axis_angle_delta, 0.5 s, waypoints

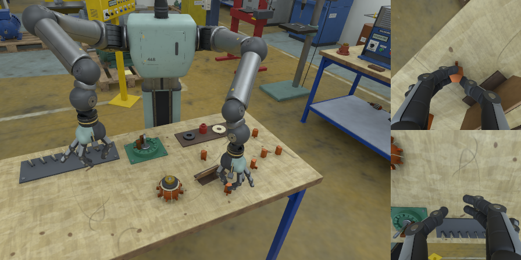R 585 -270 157, 0 -1 -100, 37 -93 1, 30, tips 0 -24 145, 23 22 146, 0 23 146, -23 102 130. L 657 208 44, 1 0 -100, -47 -88 0, 12, tips 0 15 145, 23 -5 145, 0 -14 146, -23 -84 143. Base. Camera 1311 -75 771, -80 17 -57, 17 98 5

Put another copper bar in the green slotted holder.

right position: 0.0 0.1 0.0; gripper: 2.9; thumb: 0.0 0.0 0.0; index: 0.0 0.0 0.0; middle: 0.0 0.0 0.0; ring: 0.0 0.0 0.0
left position: 0.0 0.0 2.4; gripper: 0.0; thumb: 0.0 -1.0 -0.4; index: 0.0 0.2 -0.1; middle: 0.0 1.2 -0.5; ring: 0.0 0.3 0.2
base: 0.0 0.0 0.0
